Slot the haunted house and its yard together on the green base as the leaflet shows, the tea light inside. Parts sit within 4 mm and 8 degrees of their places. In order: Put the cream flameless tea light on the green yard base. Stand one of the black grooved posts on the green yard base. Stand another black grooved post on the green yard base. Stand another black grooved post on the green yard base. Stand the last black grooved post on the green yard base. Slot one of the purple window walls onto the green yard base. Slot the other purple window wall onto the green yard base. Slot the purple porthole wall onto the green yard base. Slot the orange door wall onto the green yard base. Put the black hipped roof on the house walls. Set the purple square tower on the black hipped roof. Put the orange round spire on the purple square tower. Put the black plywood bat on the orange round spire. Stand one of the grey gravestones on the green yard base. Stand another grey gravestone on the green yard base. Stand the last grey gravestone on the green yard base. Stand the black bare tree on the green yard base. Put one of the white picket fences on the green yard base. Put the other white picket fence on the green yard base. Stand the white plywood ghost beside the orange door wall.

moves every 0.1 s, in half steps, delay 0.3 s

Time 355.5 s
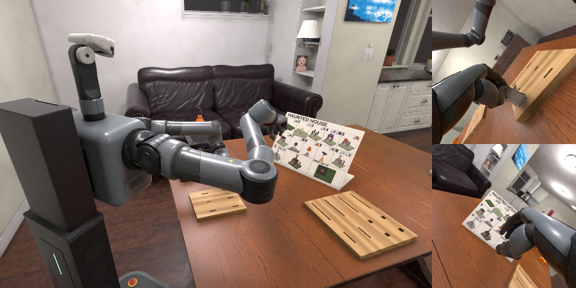C525 R566601491522595524564468570023t516527624i525567625m506566625r487540566e526583375 L512646481533586461491544590000t521446617i526429625m506431625r487460566e415596502

L464434536500464500500
L456440544498464500500e405462558
L450446552498466498500
L443454560498466498500
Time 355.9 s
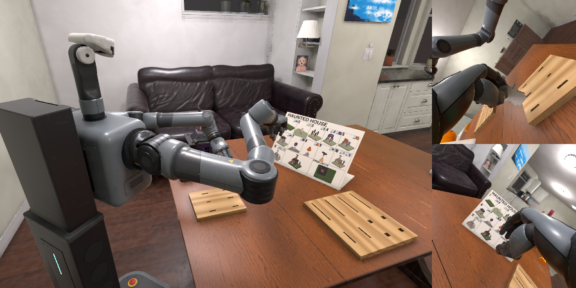C525 R567601491522595524564468570023t516527624i525567625m506566625r487540566e526583375 L510632484539586468476543587000t521445617i526429625m506432624r487460566e402592515

L439460565498464500500
L437464571500464500500e401454520
L435470573500464500500e401450512
L433474573500464500500e408452504
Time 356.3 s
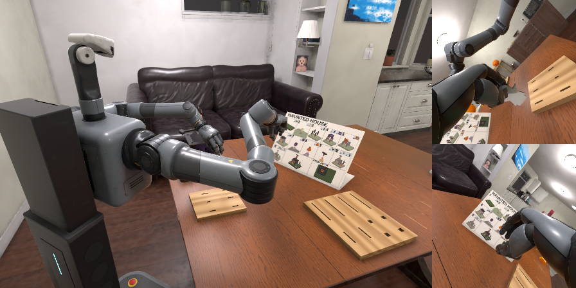C525 R566601491522595524564468570023t516527624i525567625m506566625r487540566e526583375 L500620496547586479454544577000t521445617i526429625m506432624r487460566e381584526

L433478571500466500500e412452494
L435478573500466500500
L435484571500464500500
L433488571500464500500
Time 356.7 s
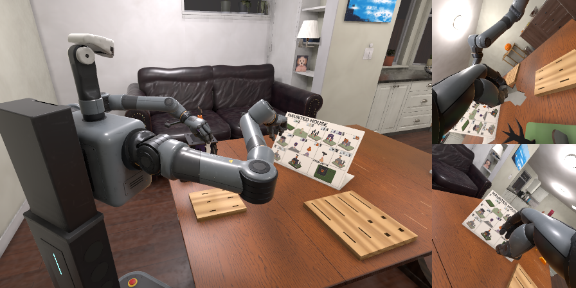C525 R566601491522595524564468570023t516527624i525567625m506566625r487540566e526583375 L486613512551586492435544562000t521445617i526429625m506432624r487460566e359574529

L435492569500466500500e435446471
L437496569500466500500e451438470
L445500562502468500500
L452504552500472502500
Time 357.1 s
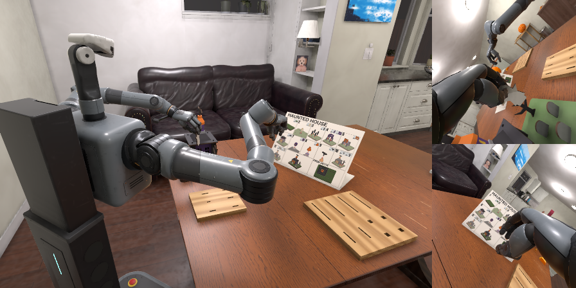C525 R566601491522595524564468570023t516527624i525567625m506566625r487540566e526583375 L471610528552585506421545542000t521445617i526429625m506432624r487460566e342564525

L456508546500474502500e512404466
L458514548500472500500e534390463
L458516550502470500500e542404466
L460528544502466502500e555422472
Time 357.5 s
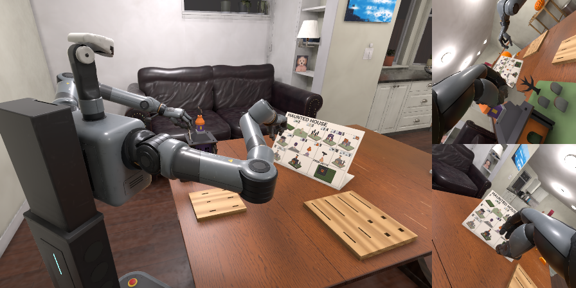C525 R566601491522595524564468570023t516527624i525567625m506566625r487540566e526583375 L459609541549585518414545523000t521445617i526429625m506432624r487460566e334550519

L466540537502466504500
L479562523502474504500
L492580508500484504500
L498588500e545532532
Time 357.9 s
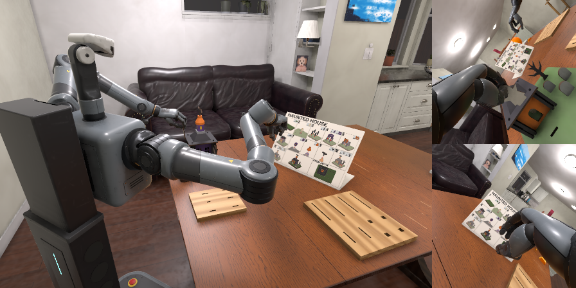C525 R566601491522595524564468570023t516527624i525567625m506566625r487540566e526583375 L451613551546585528412547503000t521445617i526429625m506432624r487460566e342531512

L500580500e518550537
L498568498e511550533
L498552498e511538523
L500540496e507532516
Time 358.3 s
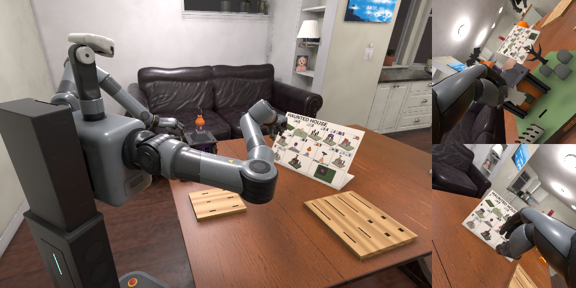C525 R567601491522595524564468570023t516527624i525567625m506566625r487540566e526583375 L448628555540585534411545491000t521445617i526429625m506432624r487460566e354530515

L502528498e499526512
L500516500
hold
hold
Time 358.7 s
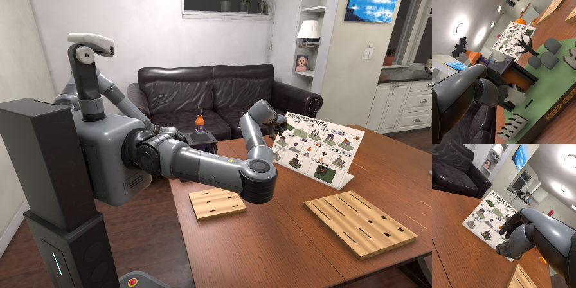C525 R566601491522595524564468570023t516527624i525567625m506566625r487540566e526583375 L448640555540585534411545491000t521445617i526429625m506432624r487460566e356539520

hold
L500498500500504502500
L500496500498508506500
L500496500498508506500
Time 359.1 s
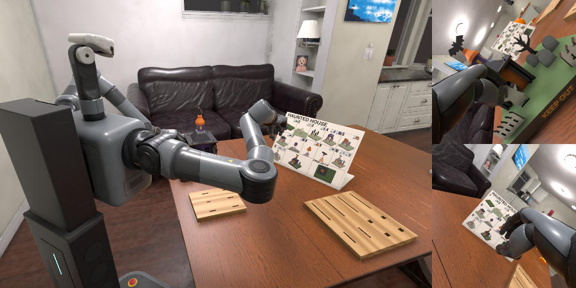C525 R566601491522595524564468570023t516527624i525567625m506566625r487540566e526583375 L448642555539585534411545491000t521445617i526429625m506432624r487460566e356541521

L500496500498508506500
L500498500496508508500
L500498502496508508500
L500504502498506504500
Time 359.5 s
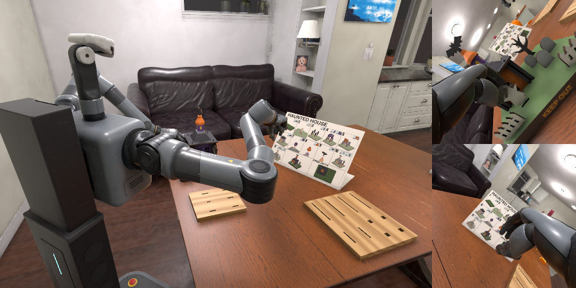C525 R566601491522595524564468570023t516527624i525567625m506566625r487540566e526583375 L448641555538587531409542495000t521445617i526429625m506432624r487460566e355541521

L498510500
L498512500
L500512500
hold
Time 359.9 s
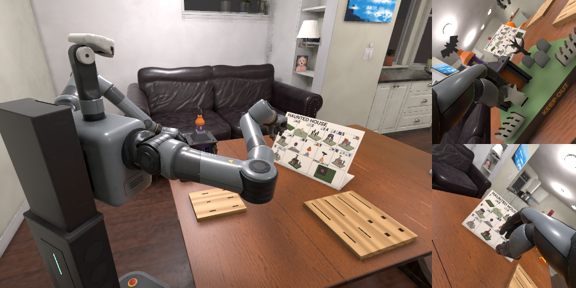C525 R566601491522595524564468570023t516527624i525567625m506566625r487540566e526583375 L448642555536589527407537499000t521445617i526429625m506432624r487460566e353542521

L500502500
hold
hold
hold
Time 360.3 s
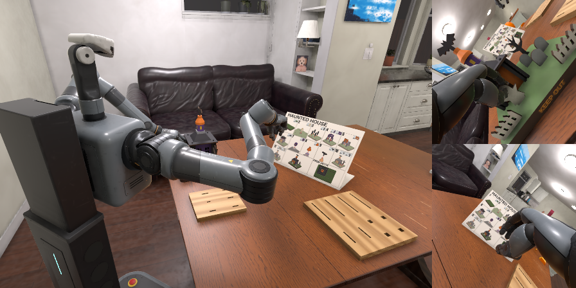C525 R566601491522595524564468570023t516527624i525567625m506566625r487540566e526583375 L448644555536589527407537499000t521445617i526429625m506432624r487460566e353543522

L500504500
L500508500
L500508498
L500508498
hold
